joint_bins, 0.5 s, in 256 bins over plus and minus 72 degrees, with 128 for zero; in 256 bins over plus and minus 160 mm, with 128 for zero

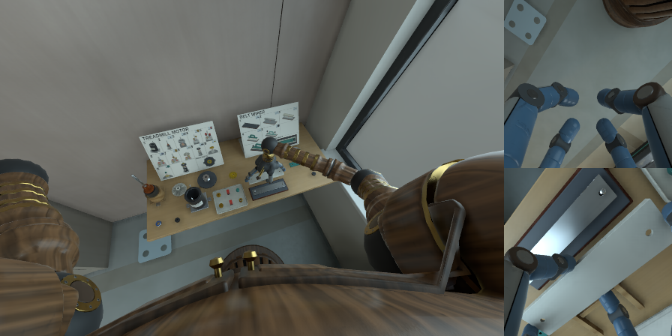R joints 56 48 -103 100 46 -87 44, 584 -185 905, 1 0 -100, 99 13 1, 49, tips 0 -35 178, 120 0 174, 0 34 178, -121 0 175. L joints 37 75 99 140 -74 -96 -88, -8 594 1174, 0 0 -100, 0 -100 0, 40, tips 0 30 179, 30 0 179, 0 -29 179, -30 0 179. Torso joints 569. Base. Head -10 58. Camera 103 -11 1799, 52 -10 -85, -18 -98 0

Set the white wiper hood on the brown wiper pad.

132 126 123 135 125 126 132 45 128 128 128 128 128 128 128 128 128 128 128 128 128 128 128 128 128 128 128 52 128 128 128 128 128 128 128 128 128 128 128 128 128 128 128 128 128 128
